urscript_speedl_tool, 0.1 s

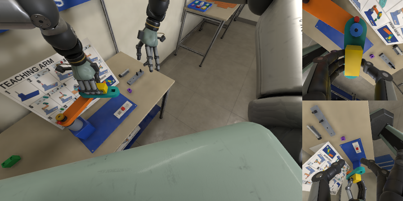R -46 369 458, -32 92 -23, 59 0 -81, 39, tips 0 -29 145, 23 102 129, 0 28 147, -23 102 129. L -253 397 306, 0 100 -1, -3 1 100, 32, tips 0 26 144, 23 -24 146, 0 -24 146, -23 -24 146. Base. Camera 1483, 0 86 50, 100 0 0

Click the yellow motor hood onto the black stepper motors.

speedl(in_tool([0.000, 0.000, 0.000, 0.00, 0.00, 0.00]), a=5) # right
rq_move(176) # right
set_thumb([0.000, 0.000, 0.000]) # right
set_index([0.000, 0.000, 0.000]) # right
set_middle([0.000, 0.000, 0.000]) # right
set_ring([0.000, 0.000, 0.000]) # right
speedl(in_tool([-0.001, -0.003, 0.025, 0.00, 0.00, 0.00]), a=5) # left
rq_move(221) # left
set_thumb([0.000, -0.011, 0.000]) # left
set_index([0.000, 0.000, 0.000]) # left
set_middle([0.000, 0.000, 0.000]) # left
set_ring([0.000, 0.000, 0.000]) # left
set_base([0.000, 0.000, 0.00])
